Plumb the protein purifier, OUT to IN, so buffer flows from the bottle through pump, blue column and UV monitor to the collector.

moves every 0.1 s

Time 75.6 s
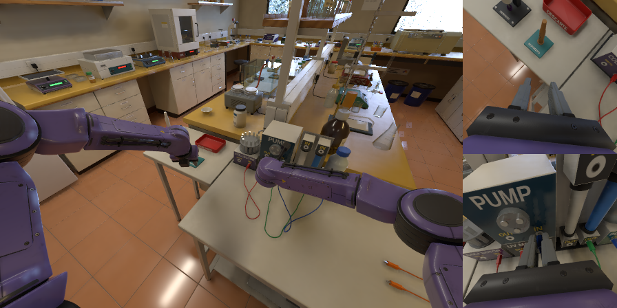C541 R552629381542550576588500452013e584574282 L456630380498588548600500505036e413539295

R505500509
R506500510
R506500511
R506500510
R504500507
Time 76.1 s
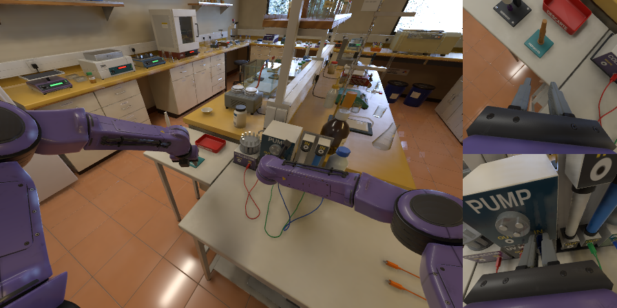C540 R553629383542551575588500452013e584575283 L456629380498588548600500505036e414540296

R503500504
R501500501
R500500499
R499500498
R499500498
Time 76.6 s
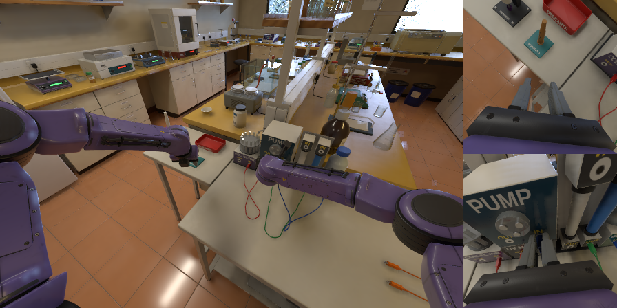C541 R552629382542550576588500452013e584574282 L455630380498588548600500505036e413539295

hold
hold
R499500498500500500515
hold
hold
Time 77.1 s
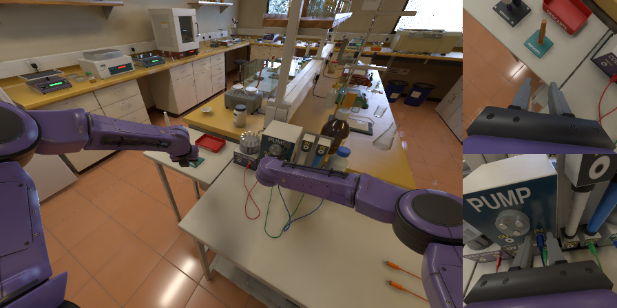C541 R552629382542550576588500452028e584574282 L455630380498588548600500505036e413539295

hold
R499499498499500500508
R495492491
R491484481
R493477469496497502500
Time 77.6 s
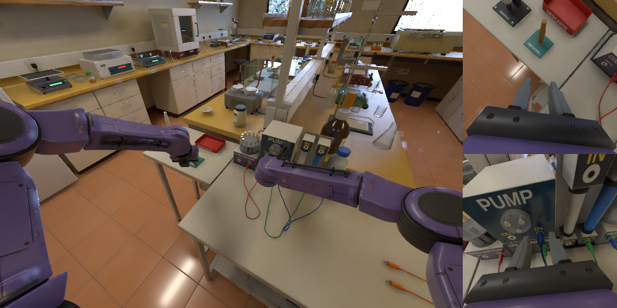C541 R550626378542550576588500452036e584572282 L455630380498588548600500505036e413539295

R499475459491493505500
R512480453484488507500
R523487449479483509500
R533494447476480509500
R537499446476477508500e563504445
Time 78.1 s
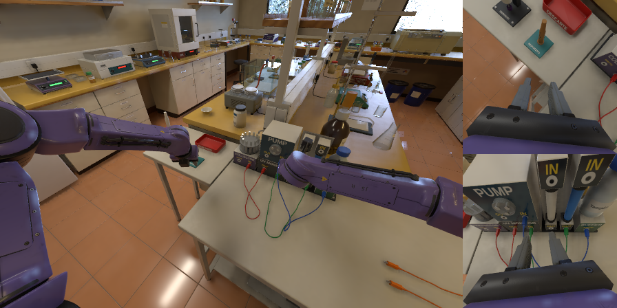C541 R557620358521571567596499470036e604564269 L455630380498588548600500505036e413540295

R541503444477475506500e557509441
R544505443478473504500e551510437
R547508442481472502500e544513435
R548509441484471501500
R548512440488471500500
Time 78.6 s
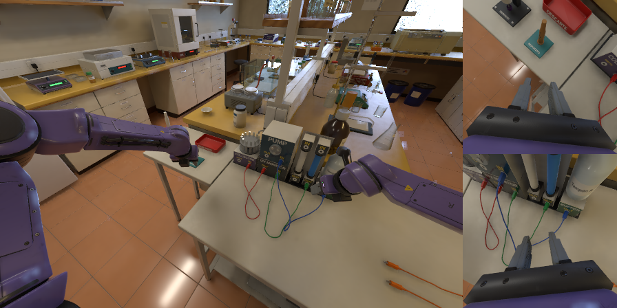C541 R576622335496588548600500508036e625569243 L455630380498588548600500505036e413540295

R548513440492471499500
R548515441497472500500
R547517442501472501500
R547517444505472503500
R547518444507473504500
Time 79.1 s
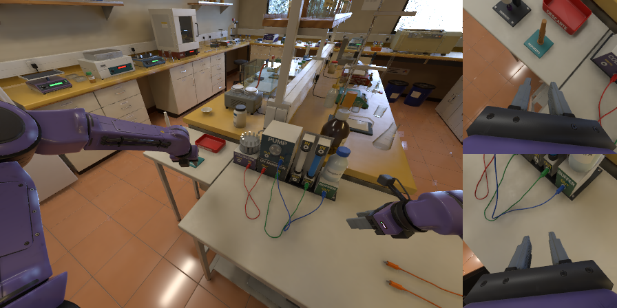C541 R595628311478588542588500547036e632580211 L455630380498588548600500505036e413540295

R546519446510474507500
R545520447512474509500
R544521450514475512500
R543521452515476515500
R542522455516478517500
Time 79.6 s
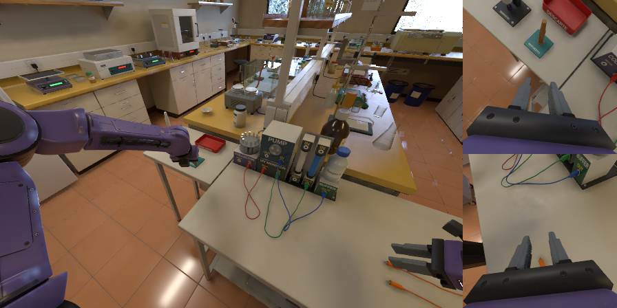C541 R613637290450575544566501575036e626592185 L455630380498588548600500505036e413540295

R540522458516479519500
R535521465514482518500
R528519472511485516500
R520518481507490512500
R512516487505494508500
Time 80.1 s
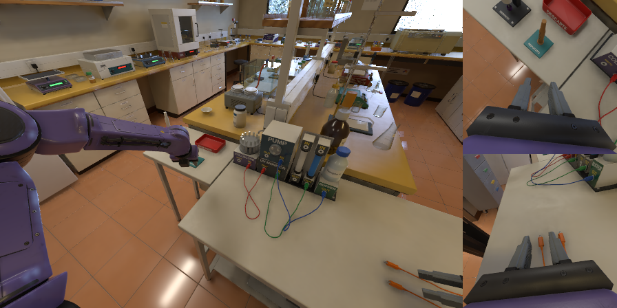C541 R625645278425553541548500588036e625593185 L455630380498588548600500505036e413539295

R506511493502497504500
hold
R501502499500499500500
hold
R500500500
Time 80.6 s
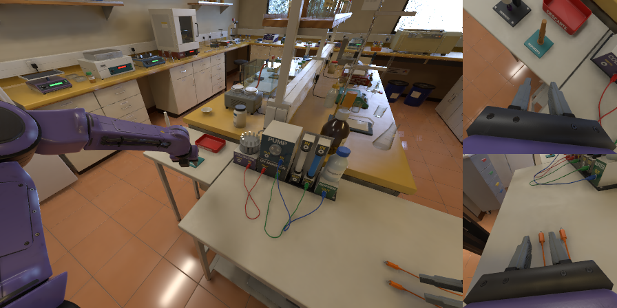C541 R627647276423550540546500589036e627593187 L455630380498588548600500505036e413539295

hold
hold
R493502503
R487506506500501500500
R480513510
R478520510e503497506
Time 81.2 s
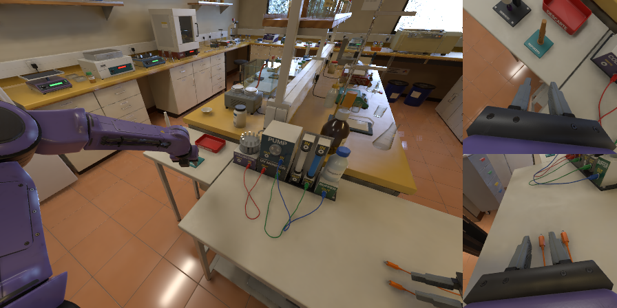C541 R622650278424550540547500588036e626593187 L455630380498588548600500505036e413539295

R483522508
R489522505
R496516502500501500500
R499512500
R500507500
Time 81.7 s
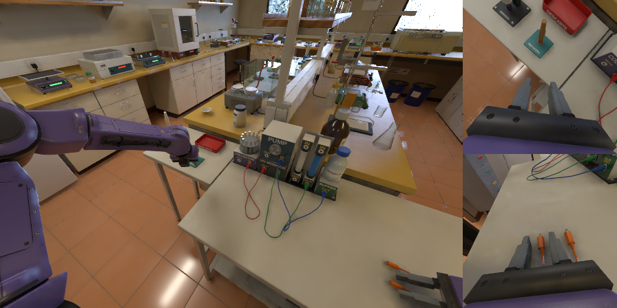C541 R619657280424550541547500588036e628592190 L455630380498588548600500505036e413539295

hold
hold
hold
R500499500500500500464
hold
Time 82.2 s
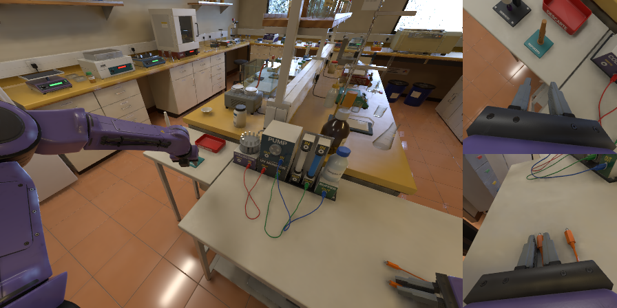C541 R619657280424550541547500588013e628592190 L455630380498588548600500505036e413539295

hold
R500500500
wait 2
R499487501
R496473504499502498500
R488460511496505493500
R480455519492510488500
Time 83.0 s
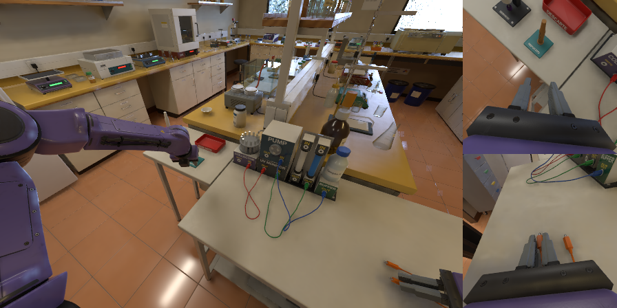C541 R617651281426553542549500587013e626593186 L455630380498588548600500505036e413539295

R472457528489514484500
R467463535488517483500
R462469539487519483500
R460474542487520484500
R458477544487521486500
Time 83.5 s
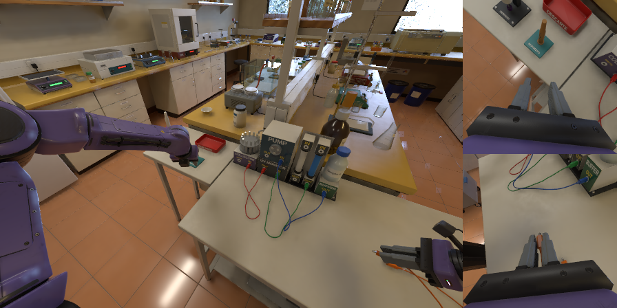C541 R604636295451575544567501574013e627590187 L455630380498588548600500505036e413539295

R458479545488522488500
R457482547488523491500
R457484548489523493500
R456486549491524495500
R456487549493524496500
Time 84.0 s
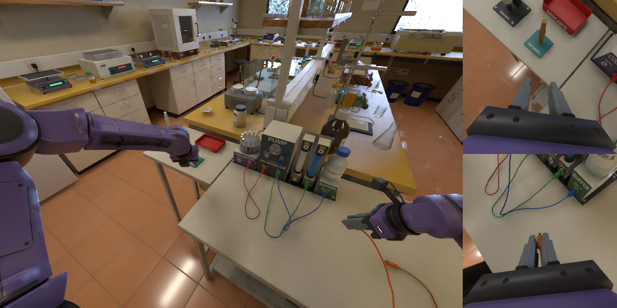C541 R586628315476588541587501550013e632578215 L455630380497588548600500505036e413539295

R455489550495524497500e486473578
R455491550498524499500e477476577
R454493551501525500500e472481572
R455493551504525501500
R455494552507525501500
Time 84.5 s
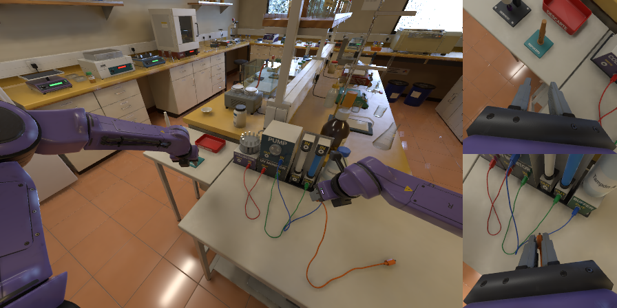C541 R568625336492589544598500517013e624568246 L455630380498588548600500505036e413539295

R455496552510525501500
R454498553513525501500
R455499553517525500500
R456500553520525498500
R458502553522525495500
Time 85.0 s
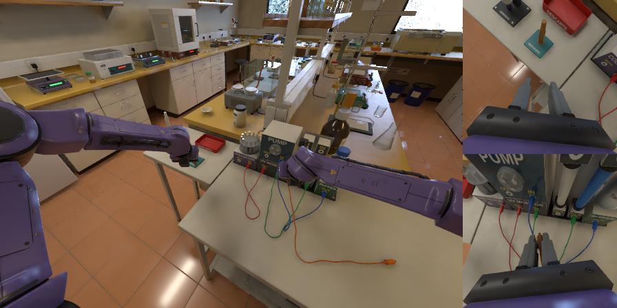C541 R549623357510580560598500483013e604565269 L455630380498588548600500505036e413539295

R460504553523524493500
R463506551524522492500
R470508546522518492500
R478508539518514492500
R490509529512510494500
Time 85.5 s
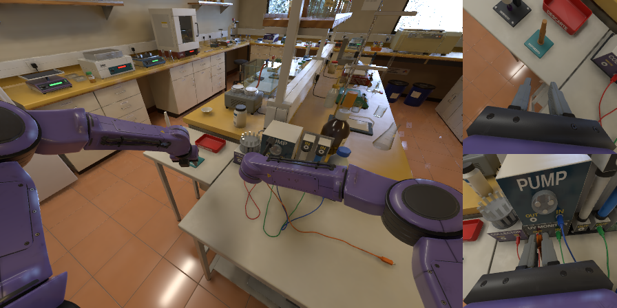C541 R534626378537557574590500455013e574570284 L456630380498588548600500505036e414539295

R498509521508506496500
R503507512
hold
R503501502
hold
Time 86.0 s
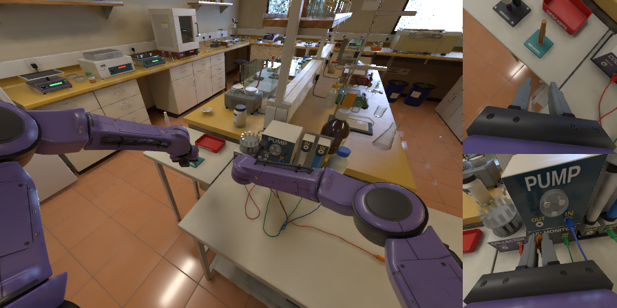C541 R533628383542550576587501451013e567574286 L455630380498588548600500505036e413539295

hold
hold
R506500506
R509500511499501500500
R510500513
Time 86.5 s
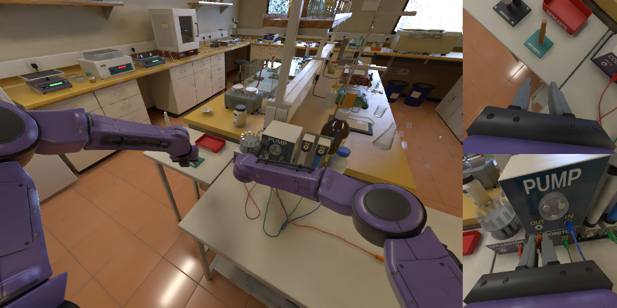C541 R535628385543550575587500450013e567575286 L455630380498588548600500505036e413539295

R508501511
R505500509
R504500507
R504499507
R505500508
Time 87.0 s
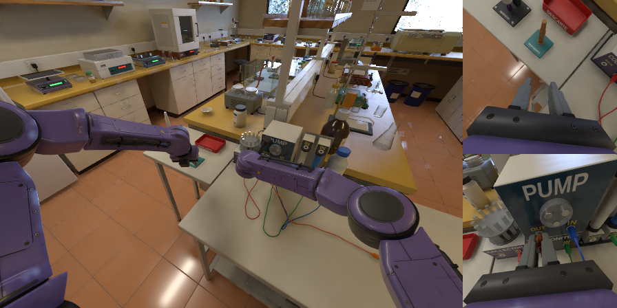C541 R537628389543551575587500450013e566577287 L456630380498588548600500505036e413539295

R506500509
R507500509
R507500510
R508500512
hold
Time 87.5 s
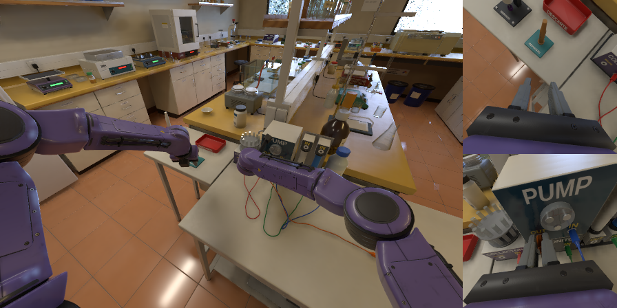C540 R538629391543552574587500450013e565578287 L456629380498588548600500505036e414540296

hold
R504500504
R502500500
R501500499
R500500498
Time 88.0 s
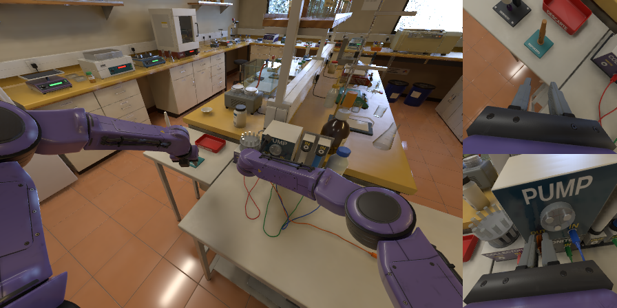C541 R538629390543551575587500450013e565577286 L455630380498588548600500505036e413539295

R500500498501500500500
hold
hold
hold
R500499498499500500515
hold
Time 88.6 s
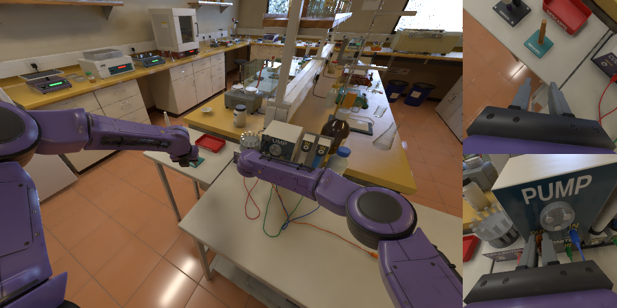C541 R538629390543550575587500451013e565577286 L455630380498588548600500505036e413539295

hold
hold
R499499498500500500508
R495493491
R491485480500501500500
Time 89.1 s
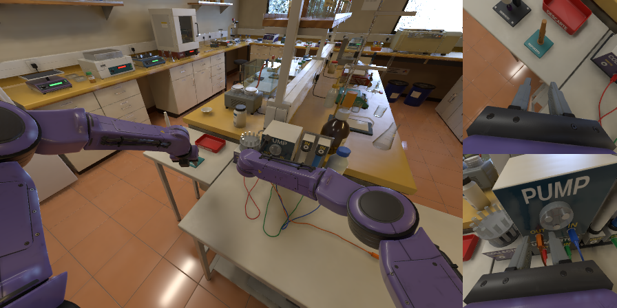C541 R537628389543551575587500451036e566576286 L455630380498588548600500505036e413539295

R494478466500505500500
R502476455500511500500
R519484445500521500500
R535495437500529500500
R548505435500535499500
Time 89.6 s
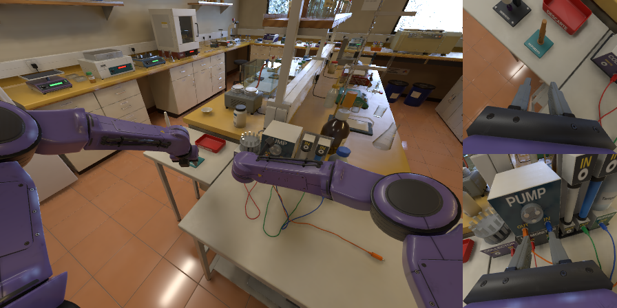C541 R540621371555550566577501436036e570565284 L456630380498588548600500505036e413540295

R555510435500537499500
R559514436499538499500
R560516438499538500500
R561517439499538500500
R561519441499538500500
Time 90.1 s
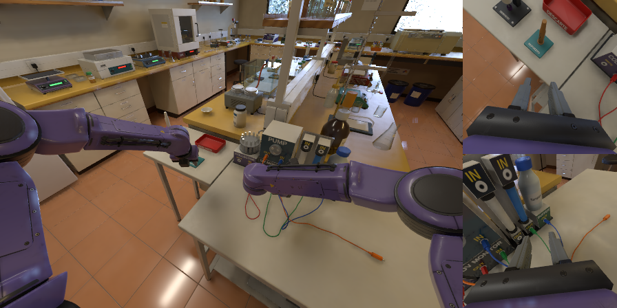C541 R563626346581550530535500406036e576559281 L455630380498588548600500505036e413539295

R561519443499537499500
R561520444499537499500
R561521445500536499500
R561522446500536500500
R560524448500535500500
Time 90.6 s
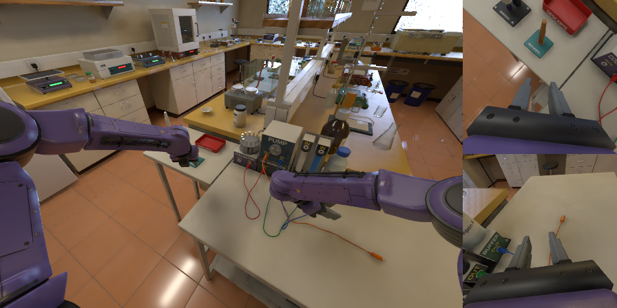C541 R588634323586550487485500401036e589561278 L456630380498588548600500505036e413539295

R558525450499533500500
R551524456499529499500
R542522464499523499500
R529519475500517500500
R518517484500510500500
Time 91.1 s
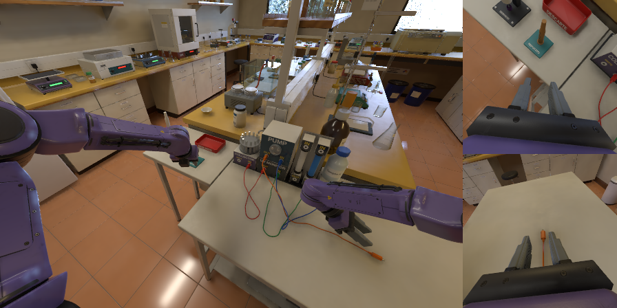C541 R608644306574550455448500414036e602568272 L455630380498588548600500505036e413539295

R509511492500505500500
R504506497
hold
hold
hold
R506502496
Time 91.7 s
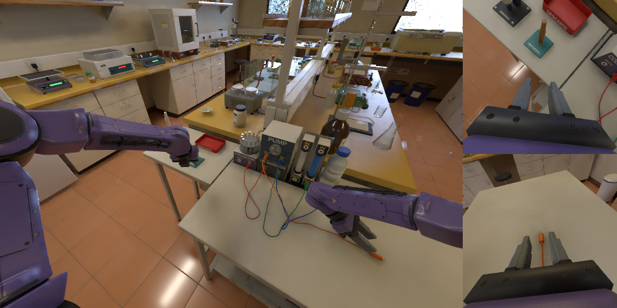C541 R611647304572550452445500417036e604570271 L455630380498588548600500505036e413539295

R512506492500501500500
R518513489
R519520488
R515523490501501500500
R509522494
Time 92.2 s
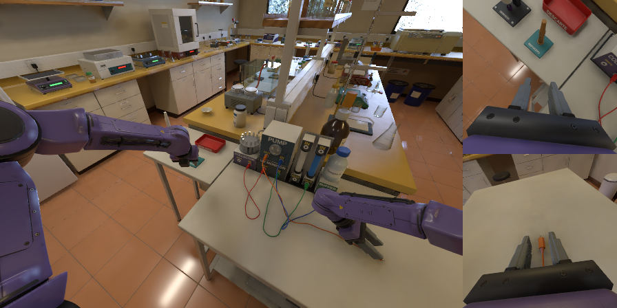C541 R617653300572550451444500417036e608574268 L455630380498588548600500505036e413539295

R504516497
R501511499
R500506500
R500503500
hold
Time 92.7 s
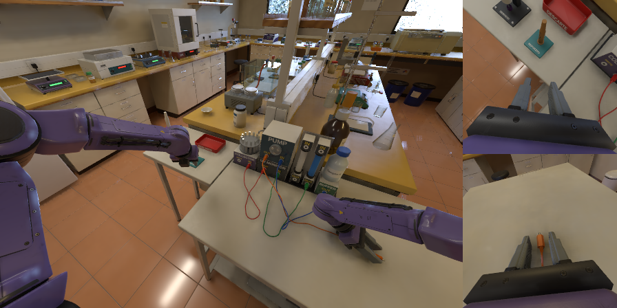C541 R618657299571550451443500418036e608577268 L455630380498588548600500505036e413539295

hold
R500500500500500500464
hold
hold
hold
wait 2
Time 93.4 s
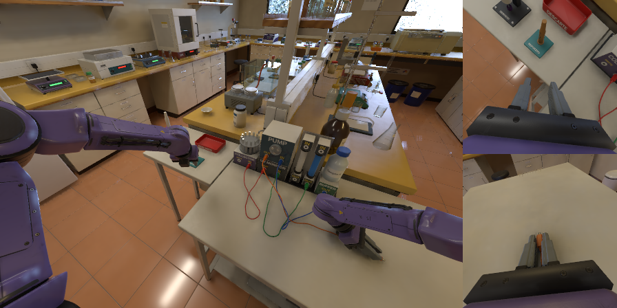C541 R618657300572550451443500418013e608577268 L455630380498588548600500505036e413539295

R500486500
R499471501500499500500
R495452504500495500500
R490441508500491500500
R482437516500484500500
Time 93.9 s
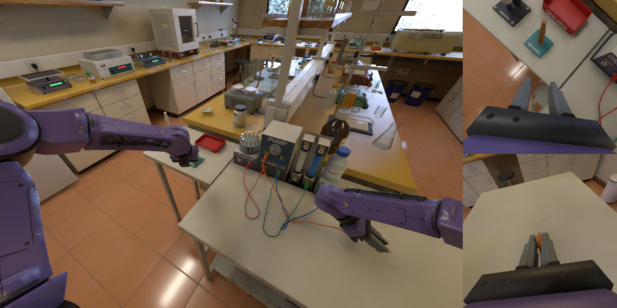C541 R616642301574551456449501414013e608568266 L455630380498588548600500505036e413539295

R476438524500478500500
R469445531499472500500
R465451535499467500500
R463459538500465499500
R463465539500464499500
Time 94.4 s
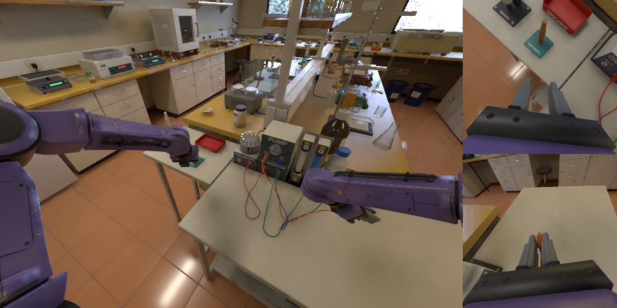C541 R603621315586550491489500401013e602551264 L456630380498588548600500505036e413539295

R464470539500464500500
R465473540500463500500
R466476540501463500500
R467478541501463500500
R468480542501463500500
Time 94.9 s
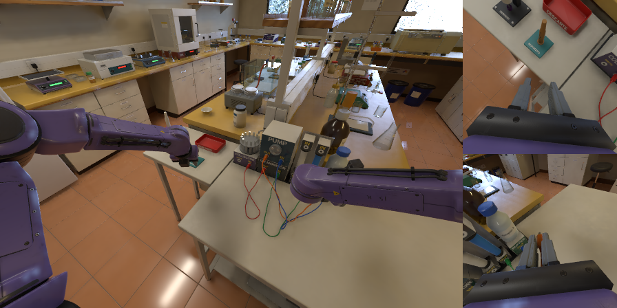C541 R588610331579550535541500409013e601546262 L455630380498588548600500505036e413539295

R469482544500463500500
R471484545500463501500
R473485546500464501500
R478487544501468501500
R484490541501473500500
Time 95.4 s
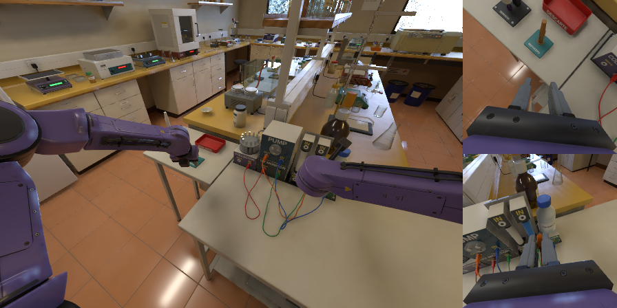C541 R577604350553550568579500439013e607549259 L455630380498588548600500505036e413539295

R492494534501481500500
R499497526500488500500
R503499516
hold
hold
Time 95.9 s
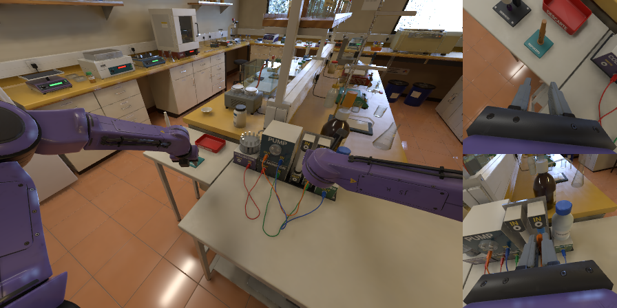C541 R576603358542550575587500451013e609553259 L455630380498588548600500505036e413539295

hold
R500500500
hold
R502500503
R505501509501499500500
R507501512
R507501512
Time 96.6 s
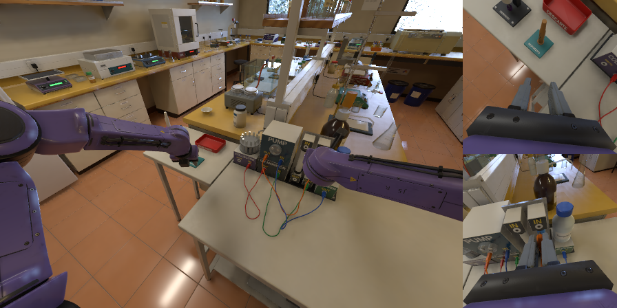C541 R577603361542550576587500451013e609554259 L455630380498588548600500505036e413539295

R506500510
R504500508
R504499508
R504499508
R505499508
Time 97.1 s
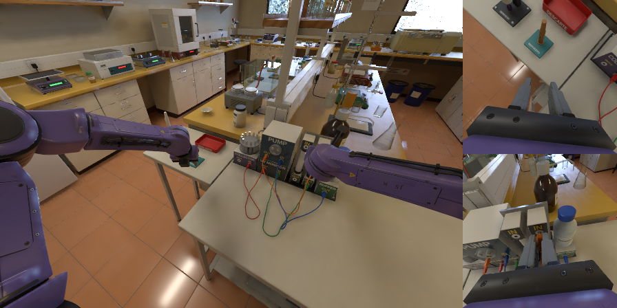C541 R579603364542550576587500452013e609555260 L455630380498588548600500505036e413539295

R505499509
R506500510
R507500512
R507500512
hold
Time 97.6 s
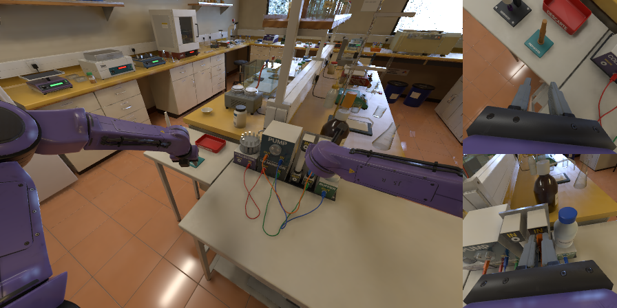C540 R581603367542551575587500451013e609556262 L456629380498588548600500505036e414540296

R504500506
R502500503
R500500500
R499500499
R499500498
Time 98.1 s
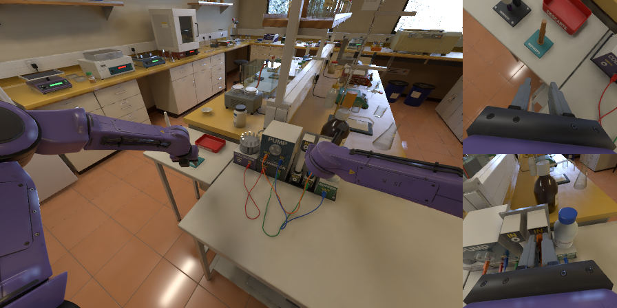C541 R580603366542550576587500451013e609555261 L455630380498588548600500505036e413539295

hold
hold
hold
R499500499500500500515
hold
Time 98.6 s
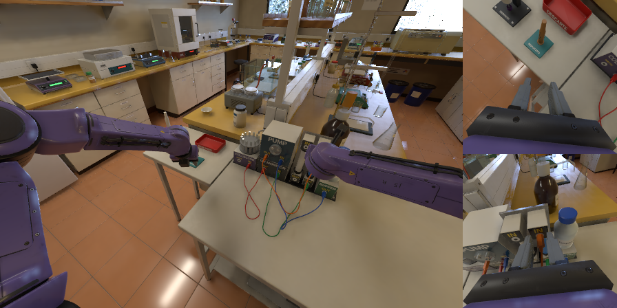C541 R580603365542550576587500452028e609555260 L455630380498588548600500505036e413539295

hold
hold
R498496495500500500508
R493488486
R487480475500500500520
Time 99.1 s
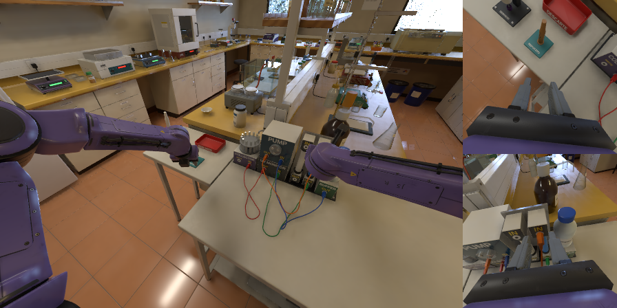C541 R579601363542550576587500452051e609555259 L455630380498588548600500505036e413539295

R482473468
R478472461499500500525
R475473455
R472475450499500500512
R470478446
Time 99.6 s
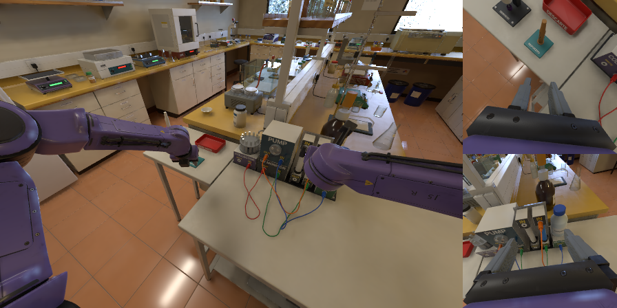C541 R569590346541550576588500452094e610546252 L455630380498588548600500505036e413539295

R471480448
R474484454
R480488464
R485492473
R491496483
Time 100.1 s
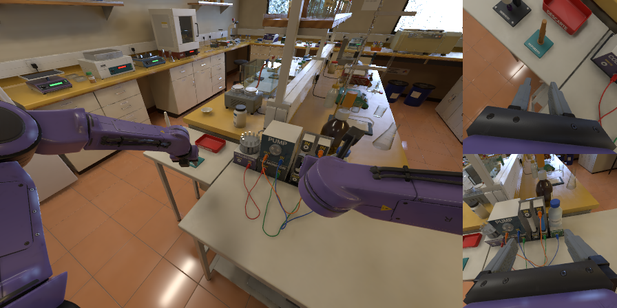C541 R560584329541550576588500452094e608539247 L455630380498588548600500505036e413539295

R495498491
R498499496
hold
hold
hold
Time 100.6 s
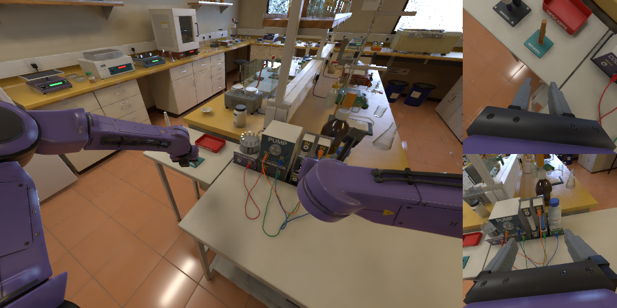C541 R559584328542550576588500452094e608538246 L455630380498588548600500505036e413539295

R500500500
hold
hold
hold
hold
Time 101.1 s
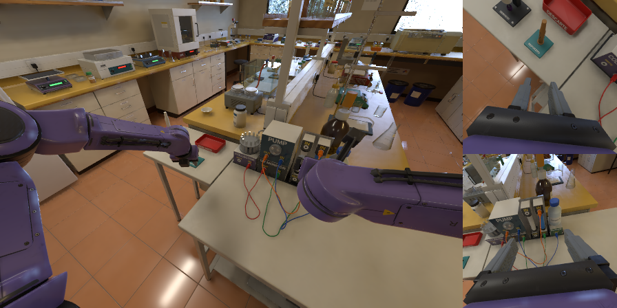C541 R559584328542550576588500452094e608538246 L455630380498588548600500505036e413539295

done
